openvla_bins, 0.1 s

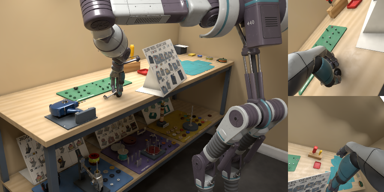R 165 -631 1653, -3 93 37, -43 -35 83, 119, tips 21 -14 152, 30 130 154, 6 130 155. L -147 -23 1551, 3 99 12, 43 10 -90, 36, tips 22 -30 153, 34 -86 154, 9 -86 154. Base. Camera 584, 3 -93 -37

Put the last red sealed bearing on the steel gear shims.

128 128 128 128 128 128 255 128 128 128 128 128 128 128 128 128 127 127 128 128 128 128 88 128 131 128 128 126 128 128 126 128 128 128 128
